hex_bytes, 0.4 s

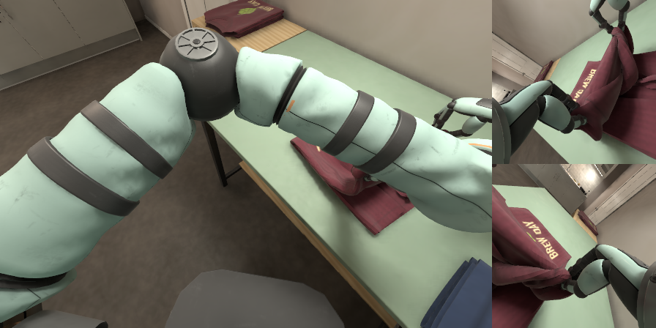R 415 352 297, -6 99 13, -46 -14 87, 2, tips 13 23 104, 18 37 104, 4 38 105. L 228 349 199, 0 100 9, -5 9 -99, 0, tips 14 -24 104, 18 -37 104, 4 -36 104. Base. Camera 477, -3 85 53, 100 4 0

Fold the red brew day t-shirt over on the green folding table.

7C474E8A27B17FD7FEFEE80080080080080080080080080088587F8BE8228167F9FFF800800800800800800800800800800800800
